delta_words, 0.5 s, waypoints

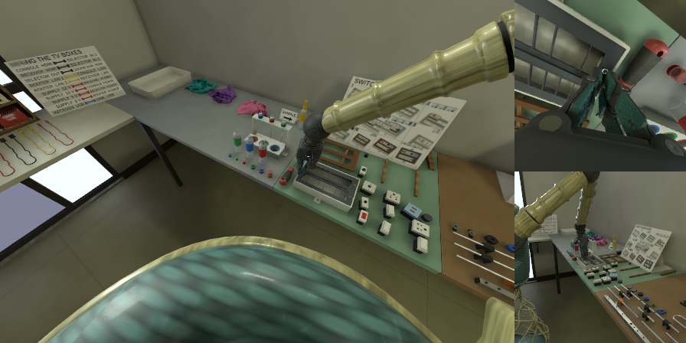R 191 544 461, 4 99 12, -93 -1 36, 8. Base. Camera 602, 0 77 63, 100 0 0

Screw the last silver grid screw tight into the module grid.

R right 12 down 1 near 18 tipnear 1 cw 65 tipright 1 close 8 B500500500
